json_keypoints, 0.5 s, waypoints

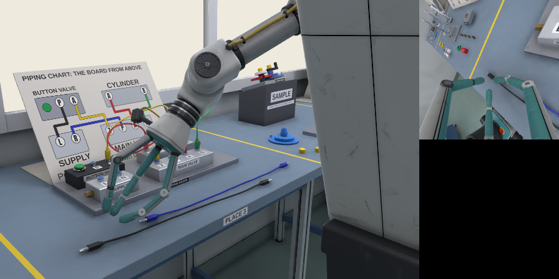R 508 -25 862, 4 69 -72, -4 -72 -69, 25, tips 0 -19 199, 16 9 199, -17 9 199. Base. Camera -70 268 1187, 71 -64 -29, -67 -75 1
{"arm": {"points": [503.5, -108.1, 948.4, 508.7, -8.6, 877.8, 506.8, -41.1, 846.4], "thumb": [0.0, -19.2, 199.2], "index": [16.1, 9.1, 199.3], "middle": [-16.9, 9.4, 199.4]}, "base": [0.0, 0.0, 0.000]}

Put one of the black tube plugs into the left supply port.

{"arm": {"points": [508.6, -67.2, 906.5, 512.7, 32.2, 835.6, 511.3, -0.8, 804.0], "thumb": [0.0, -18.2, 199.2], "index": [15.1, 8.6, 199.3], "middle": [-15.9, 8.9, 199.3]}, "base": [0.1, 0.1, 0.000]}
